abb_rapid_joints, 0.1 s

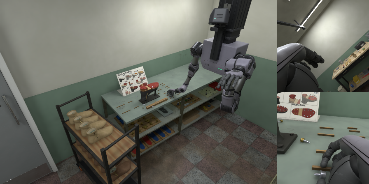R joints -36 22 36 -101 -36 -133, 8 -572 3, 50 -22 -84, -21 -97 13, 12, tips 16 27 108, 22 64 110, 5 43 74, -11 40 66, -27 38 60. L joints 44 12 138 1 -105 0, 514 339 734, 63 20 -75, -77 -1 -64, 96, tips 15 12 123, 26 -105 124, 5 -106 125, -16 -106 122, -40 -102 103. Torso joints 718. Base. Camera 1322 727 1232, -46 -71 -54, -82 56 -3
T_ROB_R: MoveAbsJ [-35.6,21.8,36.3,-100.7,-36.5,-133.1], vmax, fine, tool0;
T_ROB_R: g_MoveTo 11.5;
T_ROB_R: Set_thumb [15.7,27.3,108.3];
T_ROB_R: Set_index [22.5,64.3,109.7];
T_ROB_R: Set_middle [5.0,43.2,73.9];
T_ROB_R: Set_ring [-11.3,39.7,65.6];
T_ROB_R: Set_little [-27.1,37.7,59.5];
T_ROB_L: MoveAbsJ [43.9,12.3,138.0,0.5,-105.1,0.3], vmax, fine, tool0;
T_ROB_L: g_MoveTo 96.0;
T_ROB_L: Set_thumb [15.0,12.0,123.1];
T_ROB_L: Set_index [25.9,-105.4,124.4];
T_ROB_L: Set_middle [5.0,-106.2,125.3];
T_ROB_L: Set_ring [-16.1,-106.3,121.7];
T_ROB_L: Set_little [-39.7,-102.0,103.2];
Set_torso [718.5];
Set_base [0.0,0.0,0.0];

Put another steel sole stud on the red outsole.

T_ROB_R: MoveAbsJ [-35.6,21.8,36.2,-100.7,-36.5,-133.1], vmax, fine, tool0;
T_ROB_R: g_MoveTo 7.1;
T_ROB_R: Set_thumb [15.6,29.7,108.2];
T_ROB_R: Set_index [22.5,59.3,109.7];
T_ROB_R: Set_middle [5.0,43.4,73.9];
T_ROB_R: Set_ring [-11.4,39.7,65.2];
T_ROB_R: Set_little [-27.1,37.7,59.1];
Set_base [0.0,-0.1,0.0];
